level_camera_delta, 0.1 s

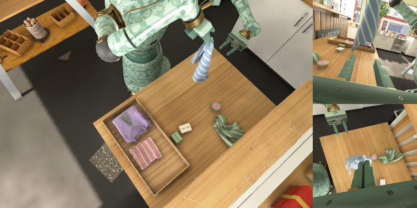R 195 584 477, 56 83 -1, 45 -32 -83, 2. L 364 827 612, -78 1 -63, -63 0 78, 41. Base. Camera 1011, -1 94 34, 100 1 0

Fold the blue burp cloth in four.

R500500499500500500499 L500501499500500500500 B495520496
